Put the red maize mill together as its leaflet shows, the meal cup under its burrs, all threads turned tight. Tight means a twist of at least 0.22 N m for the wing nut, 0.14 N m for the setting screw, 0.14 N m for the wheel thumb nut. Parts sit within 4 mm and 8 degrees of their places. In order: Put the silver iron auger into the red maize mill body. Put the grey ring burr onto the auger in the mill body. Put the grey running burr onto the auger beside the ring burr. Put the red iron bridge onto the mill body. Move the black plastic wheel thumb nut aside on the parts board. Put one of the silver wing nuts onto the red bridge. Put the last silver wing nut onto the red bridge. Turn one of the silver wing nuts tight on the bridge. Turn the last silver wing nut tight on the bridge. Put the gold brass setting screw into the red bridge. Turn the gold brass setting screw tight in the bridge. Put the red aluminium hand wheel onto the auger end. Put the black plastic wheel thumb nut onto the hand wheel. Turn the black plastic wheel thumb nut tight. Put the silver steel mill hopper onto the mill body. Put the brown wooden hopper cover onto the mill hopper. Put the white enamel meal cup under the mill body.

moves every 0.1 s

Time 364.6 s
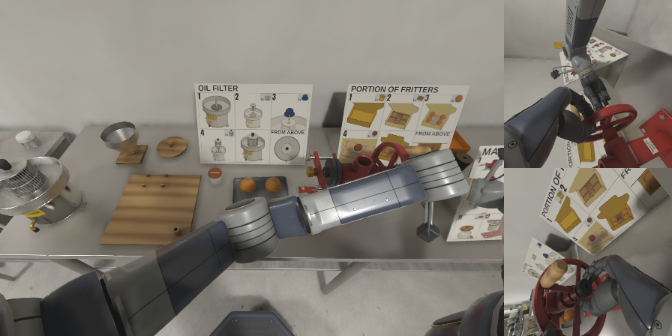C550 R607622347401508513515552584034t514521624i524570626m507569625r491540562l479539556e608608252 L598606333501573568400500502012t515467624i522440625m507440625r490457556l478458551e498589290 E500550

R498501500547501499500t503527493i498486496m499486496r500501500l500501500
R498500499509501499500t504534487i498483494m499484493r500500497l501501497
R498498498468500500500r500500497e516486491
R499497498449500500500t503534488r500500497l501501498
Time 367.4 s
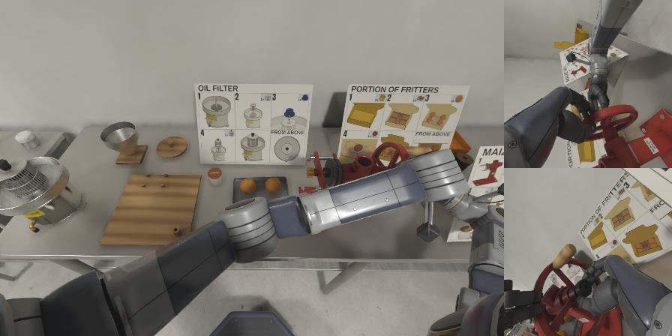C550 R607623347401500516516496599027t515523624i524567625m506565624r490541565l479539558e602614257 L598606332501573568400500502012t515467624i524440625m508440624r490457556l478458551e498589290 E500550

Rt503531489i498486496m499489495r500500497
R499498499t503531489m499488495r500500497l501501498
R499498499496500500500i498485495l501501498
R499497499476500500500r500500497l500500498e511493488
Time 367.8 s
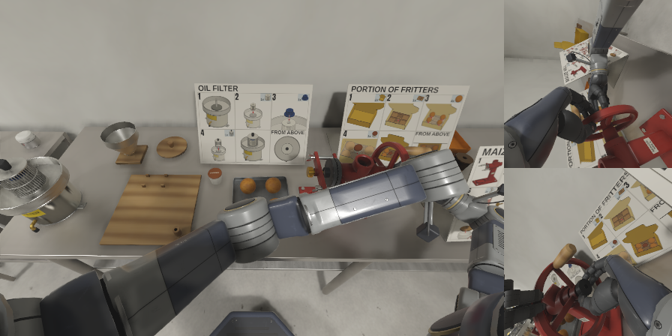C550 R607623347401499516516498599025t514525624i524567625m505564624r490540561l479540555e602614257 L598606333501573568400500502012t515467624i524440625m508440624r490457556l478458551e498589290 E500550

R499496499456500500500t504531489r500500497l500500498
R499496498447500500500
R499496499445500500500t504524493i499489497m500491497l500500499e531459508
R499497500444500500500t502508498i499496499m500497499r500500501l500500501e529450524
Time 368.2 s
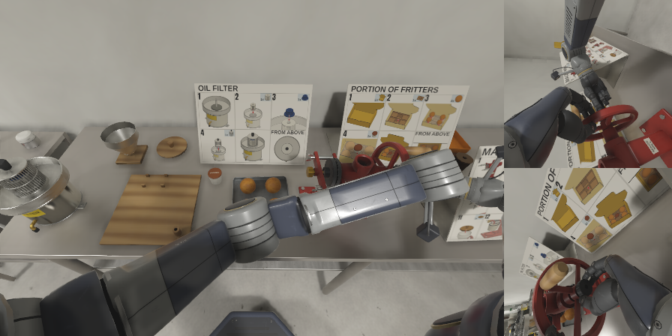C550 R607623347401509512515565575025t513525624i524567625m505565624r491540558l479540553e612603253 L598606333501573568400500502012t515467624i524440625m508440624r490457556l478458551e498589290 E500550

R499497500452501499500t501499500i500501500m500501500
R499498500491501499500t501498500i500502500m500502500
R499499498532500499500t501498500i500504500m500503500
R499500496551499499500t501498500e478541476
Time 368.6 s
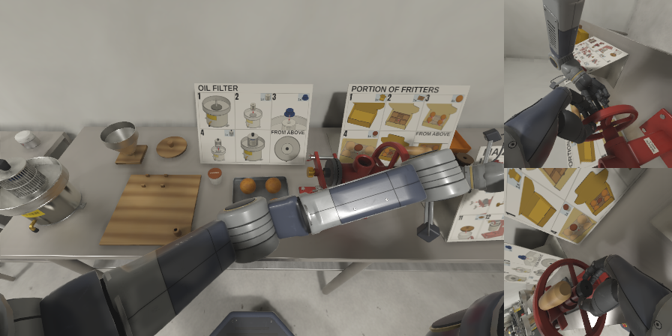C550 R607622347401511511515575564032t513522624i524569625m505568625r491540560l479540554e614600255 L598606332501574568400500502012t515467624i524440625m508440624r490457556l478458551e498589290 E500550

R499500497554500499500t502501500i500497500m501501500r499500507l500499506e474538488
R499501499554501499500i500497501m501501501
R498501500547501499500t501501500i500496500
R498500499509500500500t501506500i500499500m500498500r500500501
